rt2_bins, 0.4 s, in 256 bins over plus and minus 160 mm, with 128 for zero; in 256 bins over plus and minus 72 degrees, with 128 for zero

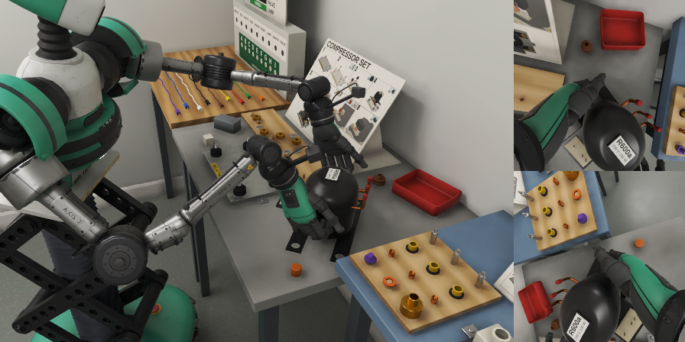R 632 -19 894, 59 64 -49, 12 -66 -74, 0, tips 65 96 80, 24 81 104, 5 77 109, -11 64 98, -31 68 91. L 653 98 900, 11 -78 -61, -40 -60 70, 0, tips 64 -95 80, 23 -80 104, 6 -67 102, -14 -78 105, -31 -69 91. Base. Camera 600 -788 1485, -14 83 -55, 99 16 -1

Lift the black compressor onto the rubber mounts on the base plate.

0 127 120 123 128 128 128 255 128 128 128 128 128 128 128 132 128 127 140 135 128 128 128 129 136 123 128 128 128 255 128 128 128 128 128 128 127 116 133 128 128 128 128 128 128 128 128 128
